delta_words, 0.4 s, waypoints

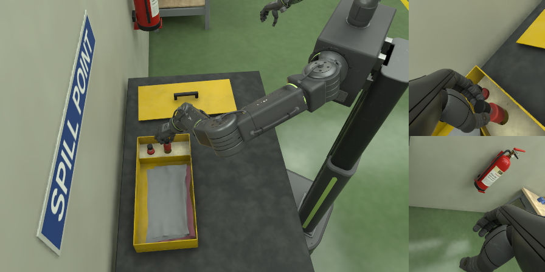R 307 929 1370, 0 100 0, -78 0 63, 45, tips 12 10 105, 18 68 105, 3 68 106, -10 68 102, -23 70 91. L -143 1052 767, 1 100 0, 100 -1 -6, 16, tips 13 -23 104, 19 -53 105, 6 -51 105, -8 -36 49, -18 -35 44. Base. Camera 1152, 0 80 60, 100 -1 0

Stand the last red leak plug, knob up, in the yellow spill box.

R right 0 tipaway 0 close 1t500500500r500500499l500500500 L right 1 down 12 close 15t499492498i499503499m500504499r500500500l500500499 B500500500
